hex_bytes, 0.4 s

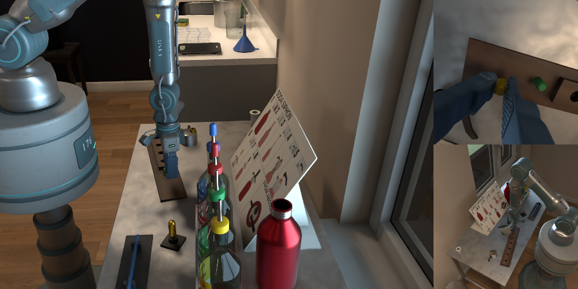R -145 654 980, 0 100 0, -26 0 96, 14. Base. Camera 707, -1 50 87, 100 1 0

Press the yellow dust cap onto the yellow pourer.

8065403DC800800800FEA800800800
